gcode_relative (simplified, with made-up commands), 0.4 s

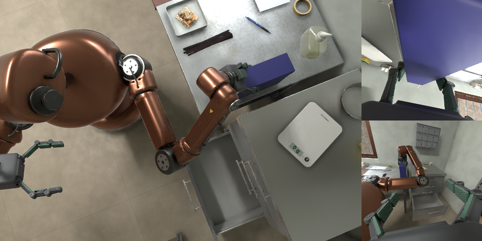R 474 -79 1038, 27 94 -21, 92 -18 36, 138. L 411 636 905, 0 71 -71, -100 -1 0, 77. Camera 588 274 1901, -13 5 -99, 37 93 0

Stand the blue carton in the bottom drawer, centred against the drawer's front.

T1 G91 G1 X0.1 Y0.4 Z0.0
T2 G91 G1 X0.3 Y-1.6 Z22.0 A0.0 B0.0 C0.0 S70.7
